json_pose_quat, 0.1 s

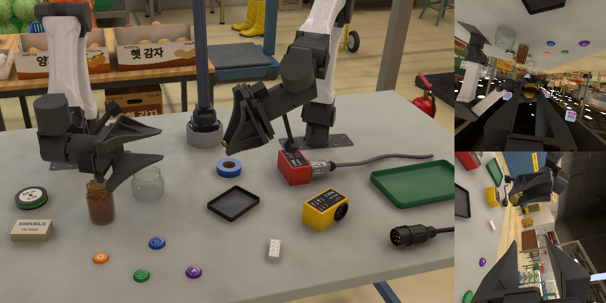R 359 -139 206, 34 94 0, 3 -1 100, 54. L 336 4 175, 3 -90 -43, 100 6 -5, 31. Camera 1136 -154 657, -84 16 -52, 18 98 2
{"right": {"position": [0.359, -0.139, 0.206], "rotation": [0.112, 0.135, 0.696, 0.696], "gripper": 0.054}, "left": {"position": [0.336, 0.004, 0.175], "rotation": [0.374, 0.572, 0.623, -0.380], "gripper": 0.031}}

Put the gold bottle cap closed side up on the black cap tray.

{"right": {"position": [0.366, -0.160, 0.207], "rotation": [0.147, 0.166, 0.689, 0.690]}, "left": {"position": [0.333, 0.007, 0.165], "rotation": [0.332, 0.593, 0.654, -0.333], "gripper": 0.026}}
